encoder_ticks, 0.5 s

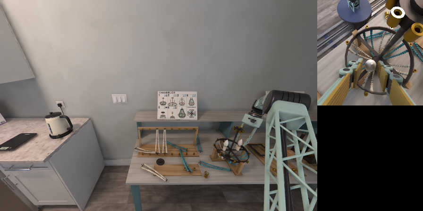R joints 38 65 52 7 88 12, 773 -524 203, -25 35 -90, 79 62 2, 42. Torso joints 166. Base. Camera 72 209 881, 91 -1 -42, -1 -100 0
2478,2788,2638,2127,3047,2184,42,166,0,0,2048

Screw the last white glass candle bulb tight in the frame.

2392,2768,2687,1910,2998,1754,43,166,0,0,2048
